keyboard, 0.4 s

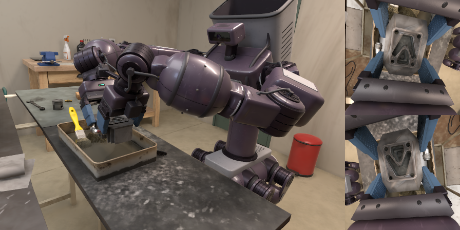R -169 218 602, 38 82 -42, -75 1 -66, 82. L -122 209 549, -28 90 32, 75 0 66, 82. Camera 326, 2 31 95, 100 -7 0

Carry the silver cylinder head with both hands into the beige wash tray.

R> f44 x10 L> f44 x11
